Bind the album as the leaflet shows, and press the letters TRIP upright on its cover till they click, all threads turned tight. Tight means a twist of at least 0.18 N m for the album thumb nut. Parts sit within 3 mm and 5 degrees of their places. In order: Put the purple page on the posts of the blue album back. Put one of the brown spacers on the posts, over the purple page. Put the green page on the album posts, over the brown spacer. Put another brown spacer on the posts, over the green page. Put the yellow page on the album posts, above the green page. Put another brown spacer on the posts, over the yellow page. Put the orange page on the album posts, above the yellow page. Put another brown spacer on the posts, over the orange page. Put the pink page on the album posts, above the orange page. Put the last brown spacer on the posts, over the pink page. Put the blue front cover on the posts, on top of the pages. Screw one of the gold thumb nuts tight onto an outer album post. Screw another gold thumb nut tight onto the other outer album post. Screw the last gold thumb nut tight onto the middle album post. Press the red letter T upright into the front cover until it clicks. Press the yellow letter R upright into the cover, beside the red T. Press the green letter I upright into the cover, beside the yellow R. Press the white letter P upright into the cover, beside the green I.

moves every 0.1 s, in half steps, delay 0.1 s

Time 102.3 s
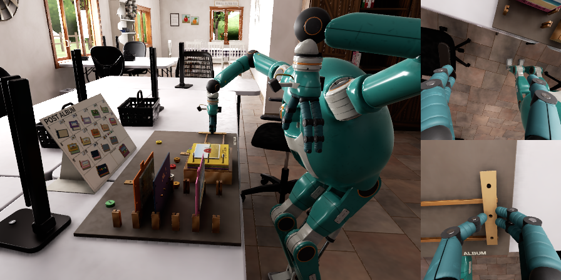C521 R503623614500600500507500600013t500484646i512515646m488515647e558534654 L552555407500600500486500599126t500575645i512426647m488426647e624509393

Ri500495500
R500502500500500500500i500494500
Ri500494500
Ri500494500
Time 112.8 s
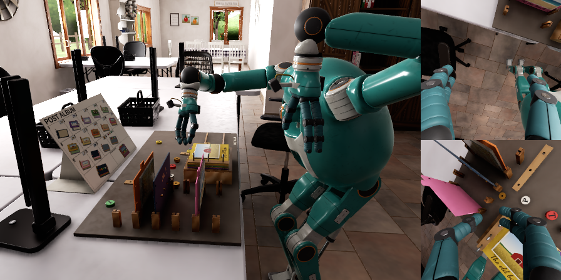C521 R476588485494583445436539566029t500476645i512522646m488523646e505558585 L552555407500600500486500599126t500575645i512426647m488426647e624509393

R454500494468462532500
R455504492467464536500
R453510489467466538500
R453512489466468540500
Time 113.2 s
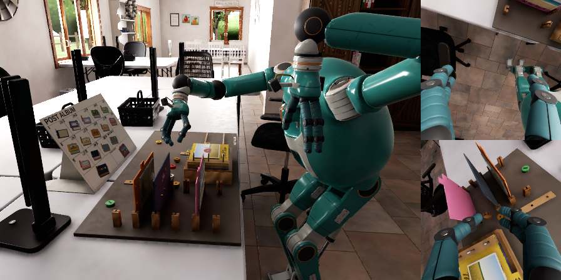C521 R466589483493566425413532536029t500476645i512522646m488523646e508567588 L552555407500600500486500599126t500575645i512426647m488426647e624509393

R453512489466472542500
R456514488468476542500
R461516483473480537500
R468514480478484532500
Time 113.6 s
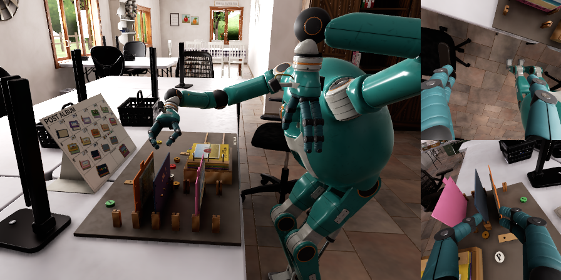C521 R457591480493545411401511513029t500476645i512522646m488523646e511578585 L552555407500600500486500599126t500575645i512426647m488426647e624509393

R478512479485490523500
R486510478491494514500
R494508482
R499506487
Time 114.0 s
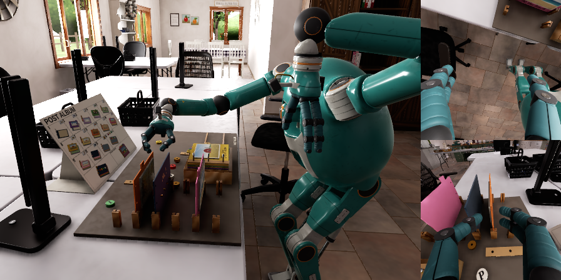C521 R453593475493537408400500507029t500476645i512522646m488523646e512581579 L552555407501600500486500599126t500575645i512426647m488426647e624509393

hold
hold
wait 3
R499502496t500504500i500495500m500495500
R500504492
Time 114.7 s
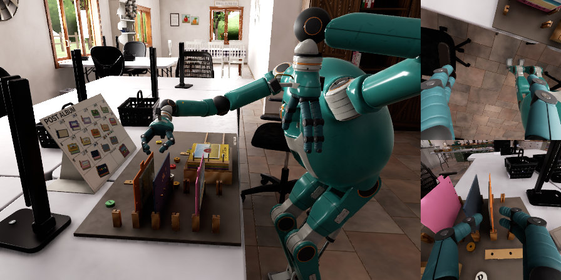C521 R453593475493538408400500507029t500476645i512522646m488523646e512581578 L552555407501600500486500599126t500575645i512426647m488426647e624509393

R500506484t500504500
R499508477
R498510473t500507498i500495499m500495499
R496512472t500502500i500498500m500498500
